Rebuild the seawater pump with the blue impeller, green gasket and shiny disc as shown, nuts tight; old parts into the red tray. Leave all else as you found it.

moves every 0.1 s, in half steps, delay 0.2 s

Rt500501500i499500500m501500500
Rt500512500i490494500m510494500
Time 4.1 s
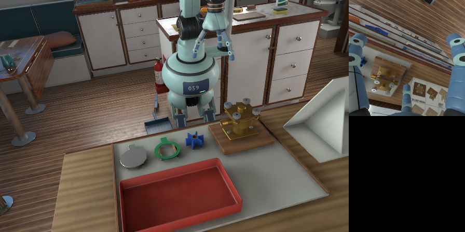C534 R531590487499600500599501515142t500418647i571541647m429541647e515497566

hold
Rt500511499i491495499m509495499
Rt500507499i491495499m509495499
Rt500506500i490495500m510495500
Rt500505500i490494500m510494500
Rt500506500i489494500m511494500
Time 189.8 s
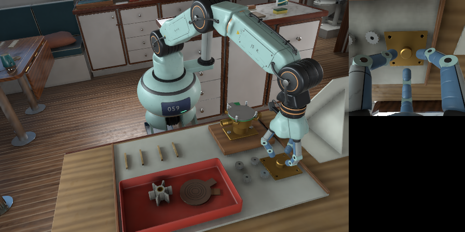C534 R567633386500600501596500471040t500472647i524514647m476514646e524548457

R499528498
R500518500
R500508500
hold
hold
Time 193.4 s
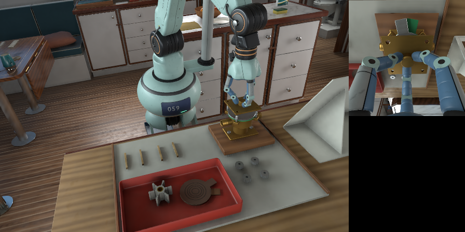C534 R544608424500600500596500472019t500484646i516510646m485509646e503507490

R500504500
R500506500
R500510500
R500514500
R500516500
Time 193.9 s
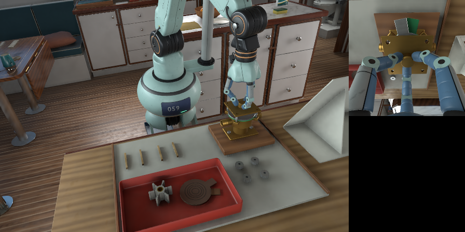C534 R544610424500600500596500471019t500484646i516510646m485509646e504508489

R500514500
R500510500
R500504500
Ri469480476m530484477
hold
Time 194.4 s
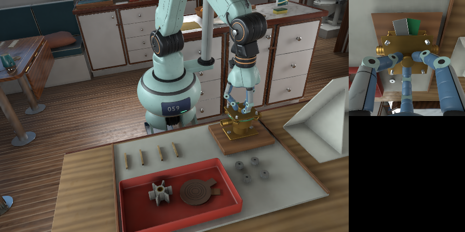C534 R544614424500600500596500471019t500484646i516510646m485509646e505509488

hold
R500498500
R500500500t500513494i482489490m516491491
R500500500500498500500t500501500i499500500m500500501
Rt500498500i502501500m498501500
R500500500500500500500t500496500i503502500m497502500
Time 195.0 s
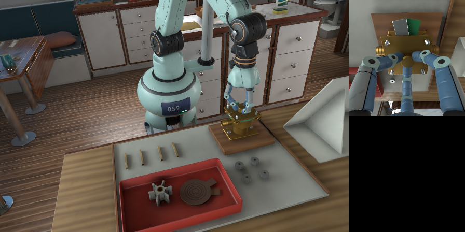C534 R544614424500600500596500471019t500483646i516509646m485509645e505509488

R500494500t500493499i505503499m495503499
R500482500t500493500i505503500m494503500
R500470496500502500500t500495500i503502500m496502500
R501464486500504500500
R506472465500516500500
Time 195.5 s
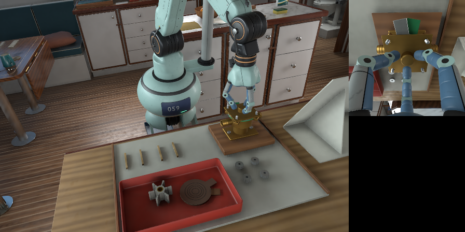C534 R544613424500600500596500471032t500476646i521512646m480512646e504509488

R508488445500536500500
R511498430500560500500m500500501
R511500425500584500500
R510504423500600500500
R512508423500604500500
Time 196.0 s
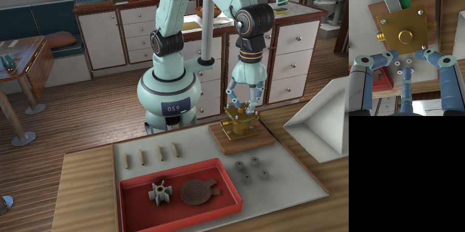C534 R546607413500600500585500447036t500474646i522513647m478513646e506512483

R511520430500604500500
R508540441500606500500
R507558459498604501500
R505570479498602501500
R501574493497588499500
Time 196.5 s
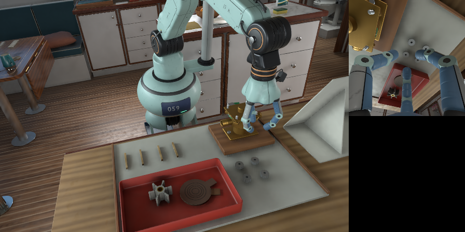C534 R548610395500600501514501401036t500474646i522513647m478513647e512526468

R499574498497568499500
R500562500500544500500
R500544500500520500500
R498526501
hold
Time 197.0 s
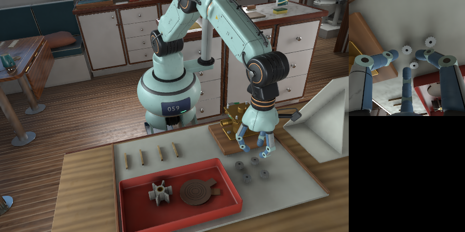C534 R549630390500600501437500422036t500474646i522513647m478513647e514534462

R500500500500500500500
hold
hold
R500508500
R498518501499502498500
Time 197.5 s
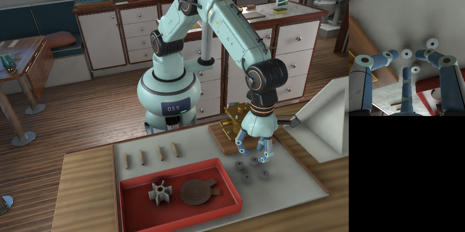C534 R549633390500600500435500424036t500474646i522513647m478513647e515535461

R498528501
R500532500
R500528500
R500518500
hold
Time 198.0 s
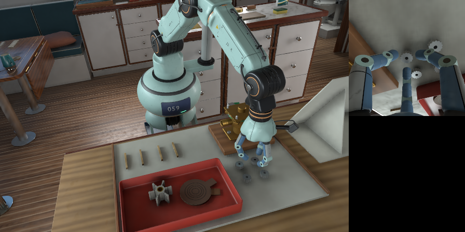C534 R549639390500600500435500424036t500474646i522513647m478513647e515537460

hold
hold
Rt500511500i490494500m511494500
hold
Rt500511500i490494500m507496499
Rt500503499i495497498m506497497
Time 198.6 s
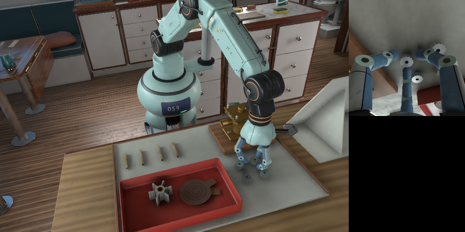C534 R549641390500600500435500424033t500476647i521513647m479512647e515538459

Rt500507495i489493493m512493492
R500500500t500509495i488493492m514492492
R500488500t500509495m513493493
R500472500m512493494
R500452500500496500500i489495494
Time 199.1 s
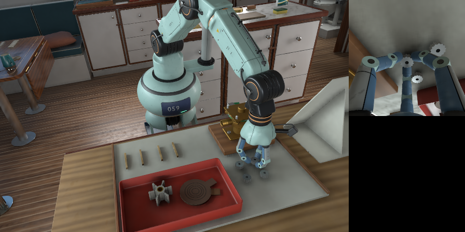C534 R549641390500600500435500424018t500483646i515508646m485508646e515538459

R500436500500486500500
R500426500500460500500
R500426500500430500500
R499438503500410500500t500509496i488495494m513492493
R500448504498398501500t500510495i486494493m515491492
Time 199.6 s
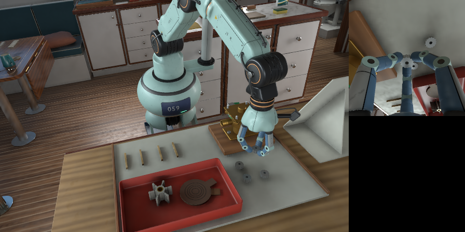C534 R549627390501600500446500416018t500483646i515508646m485509646e514532463

R498454508498396501500t500512495i484493492m516490491
R495458512500396500500t500512494i484492491m517490490
R493462520500394500500
R489468526500394500500
R488474532500392500500
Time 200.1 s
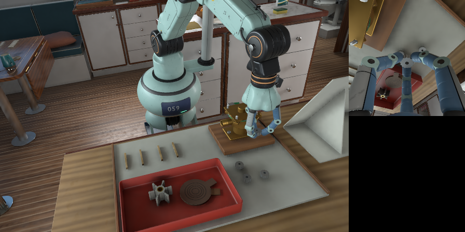C534 R548613392501600499535499406018t500483646i515509646m485508646e511526467

R488482536498394501500
R487488539498394501500
R484492541501392502500
R484496541501394502500
R486498540500394500500
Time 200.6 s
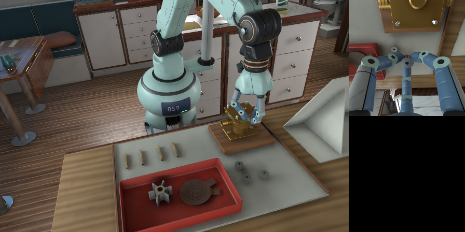C534 R545607401501600499598499479018t500484646i515508646m485508646e508518475

R487500542500392500500
R485500543498392501500
R484498541498394501500
R485498543500396500500
R483500548500398500500
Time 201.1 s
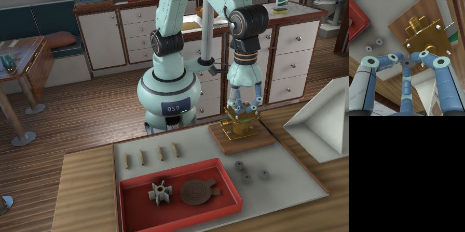C534 R541606413500600499570500571018t500484646i515508646m485508646e504511484

R481500552501404502500
R479502553501426502500
R481504549500454500500
R487512535500474500500
R495518516
